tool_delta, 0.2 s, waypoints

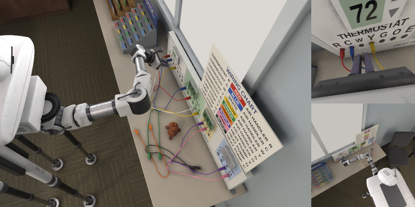R 61 972 877, 70 67 24, 33 0 -95, 11. Base. Camera 1850, 0 85 53, 100 0 0

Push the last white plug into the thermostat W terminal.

R501501501500500500489 B500500500
